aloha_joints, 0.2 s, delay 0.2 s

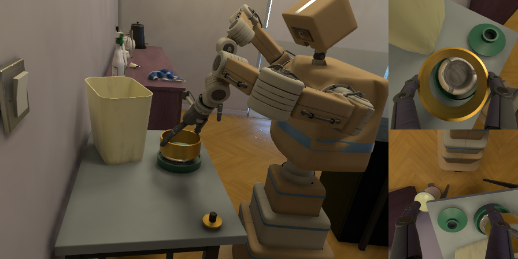R joints 134 2 -104 99 -70 38 99, 341 -61 141, 0 0 -100, 0 100 0, 126, tips 0 -74 146, 0 74 147. L joints 110 35 -93 111 -65 -3 -145, 470 131 100, 38 -35 -86, -69 -72 0, 126, tips 0 74 146, 0 -72 146. Torso joints 376. Base. Camera 459 1015 503, -3 -92 -38, -99 -1 10
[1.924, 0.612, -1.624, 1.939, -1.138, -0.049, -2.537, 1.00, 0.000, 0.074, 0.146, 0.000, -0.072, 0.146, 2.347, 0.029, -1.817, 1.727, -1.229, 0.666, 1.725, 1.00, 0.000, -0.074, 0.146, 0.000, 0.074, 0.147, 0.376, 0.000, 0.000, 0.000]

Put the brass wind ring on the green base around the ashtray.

[1.891, 0.566, -1.631, 1.923, -1.112, -0.085, -2.544, 0.91, 0.000, 0.056, 0.151, 0.000, -0.046, 0.151, 2.348, 0.029, -1.816, 1.727, -1.229, 0.666, 1.725, 1.00, 0.000, -0.074, 0.146, 0.000, 0.074, 0.147, 0.376, 0.000, 0.000, 0.000]
